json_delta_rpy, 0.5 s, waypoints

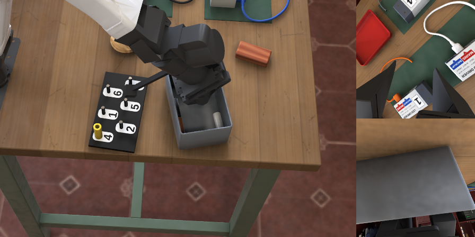R 483 -302 849, 57 21 -79, -36 93 -1, 27. L 324 302 920, 50 -9 -86, -70 -62 -34, 75. Camera 457 -899 1866, -1 47 -88, 99 12 5

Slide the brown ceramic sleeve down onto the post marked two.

{"right": {"position": {"x": -17.3, "y": -3.8, "z": 20.8}, "rotation": {"roll": -0.1, "pitch": 1.1, "yaw": 0.2}, "grip": 0.30}, "left": {"position": {"x": 0.0, "y": -0.1, "z": -0.1}}}
